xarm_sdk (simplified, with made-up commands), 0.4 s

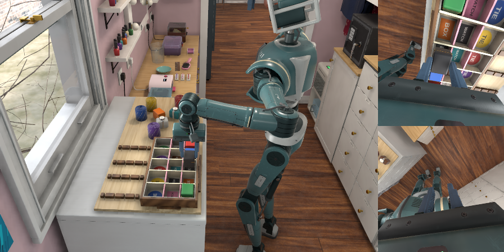R 289 -250 426, 1 0 -100, -1 -100 0, 30. L 204 587 105, 1 0 -100, 91 42 0, 39. Base. Camera -217 1388 843, 39 -73 -56, -89 -47 0
right.set_servo_cartesian([289.4, -250.1, 425.6, -179.7, -0.4, -0.6])
right.set_gripper_position(235)
left.set_servo_cartesian([204.0, 587.2, 105.5, 179.8, 0.2, 114.9])
left.set_gripper_position(303)
base.move(0.0, 0.0, 0.0)

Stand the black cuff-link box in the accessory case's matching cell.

right.set_servo_cartesian([289.4, -250.2, 425.6, -179.7, -0.4, -0.6])
left.set_servo_cartesian([204.1, 588.1, 69.4, 180.2, 0.1, 114.8])
left.set_gripper_position(273)
base.move(-0.1, 0.2, 0.0)
